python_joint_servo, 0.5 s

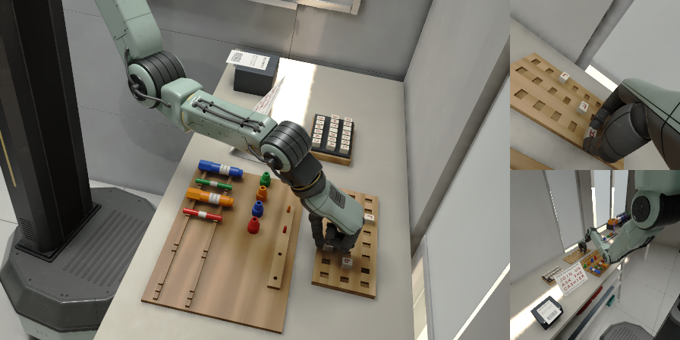R joints 20 32 71 18 -70 -29, 751 -169 35, 0 0 -100, 99 13 0, 4, tips 19 39 149, 21 73 150, 8 52 87, -13 49 76. Torso joints 638. Base. Camera 767 -869 805, -20 72 -67, 93 36 11
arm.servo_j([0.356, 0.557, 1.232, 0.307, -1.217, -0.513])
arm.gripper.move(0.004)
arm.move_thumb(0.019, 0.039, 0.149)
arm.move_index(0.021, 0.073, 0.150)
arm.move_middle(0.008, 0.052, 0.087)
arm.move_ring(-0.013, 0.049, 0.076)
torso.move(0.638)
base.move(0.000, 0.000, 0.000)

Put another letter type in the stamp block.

arm.servo_j([0.354, 0.566, 1.300, 0.304, -1.292, -0.496])
arm.gripper.move(0.000)
arm.move_thumb(0.021, 0.052, 0.145)
arm.move_index(0.023, 0.060, 0.146)
arm.move_middle(0.008, 0.052, 0.080)
arm.move_ring(-0.013, 0.050, 0.071)
